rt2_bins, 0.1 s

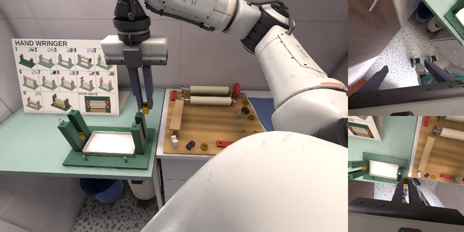R 414 -261 1073, -1 0 -100, -76 -65 1, 16. L 336 286 1177, 0 0 -100, 0 -100 0, 128. Base. Head -48 42. Camera 127 -62 1334, 50 -55 -67, -74 -67 0

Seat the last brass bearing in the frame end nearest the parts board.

0 132 134 125 128 128 126 242 128 128 128 128 128 128 0 128 128 128 128 128
